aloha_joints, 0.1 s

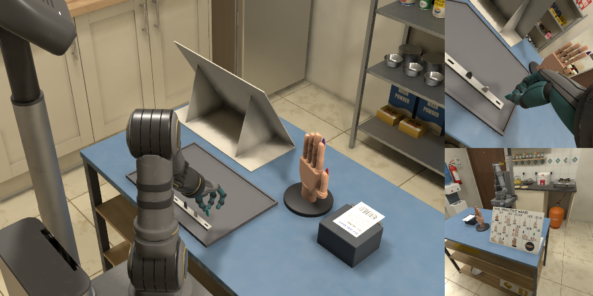R joints -47 9 0 138 -80 27 120, 351 214 77, 1 0 -100, 100 0 1, 9, tips 18 36 104, 17 47 103, 4 68 106. Torso joints 574. Base. Camera -349 -677 1111, 52 61 -59, 76 -65 0
[-0.820, 0.163, 0.008, 2.410, -1.391, 0.473, 2.087, 0.11, 0.018, 0.036, 0.104, 0.017, 0.047, 0.103, 0.004, 0.068, 0.106, 0.574, 0.000, 0.000, 0.000]

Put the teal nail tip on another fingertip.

[-0.755, 0.008, 0.006, 2.321, -0.990, 0.552, 1.609, 0.00, 0.019, 0.040, 0.103, 0.017, 0.044, 0.102, 0.004, 0.068, 0.106, 0.574, 0.000, 0.000, 0.000]
